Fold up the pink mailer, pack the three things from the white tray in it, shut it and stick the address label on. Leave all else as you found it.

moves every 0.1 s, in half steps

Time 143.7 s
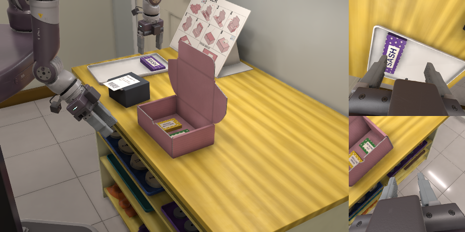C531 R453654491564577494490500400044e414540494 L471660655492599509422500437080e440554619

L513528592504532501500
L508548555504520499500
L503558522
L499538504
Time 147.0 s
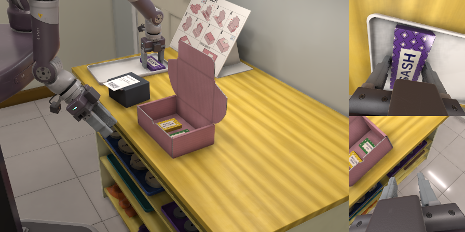C531 R453654491564577494490500400044e414540494 L472684672494599512412500453068e439582626

hold
L499498497500500500497
L499498497
L498496499500500500497
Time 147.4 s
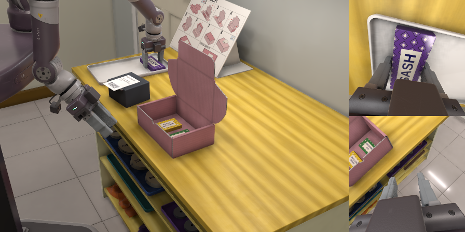C531 R453654491564577494490500400044e414540494 L472684672493599512412500453059e440583625

hold
L498498499500500500497
hold
L499498497501500498497
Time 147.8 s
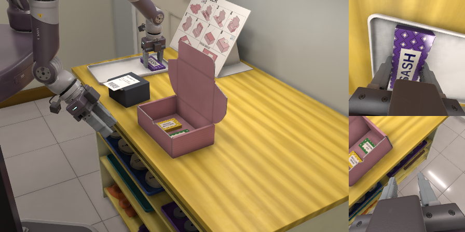C531 R453654491564577494490500400044e414540494 L472684672493599512412500453056e440583626

hold
L497498497500500500500
hold
hold
L498478499
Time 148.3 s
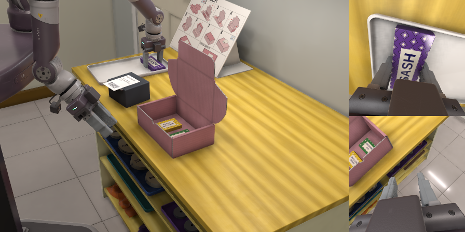C531 R453654491564577494490500400044e414540494 L472683672493599512412500453056e440582625

L497456497
L497434484
L494422465
L488424439
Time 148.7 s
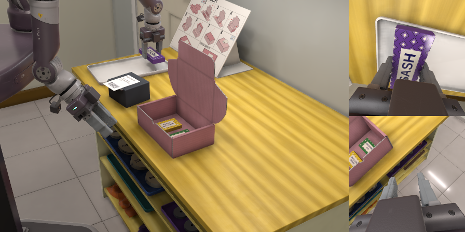C531 R453654491564577494490500400044e414540494 L472671668494599513412501453056e440568624

L483434417
L482454400499498502500
L481474389
L480486385
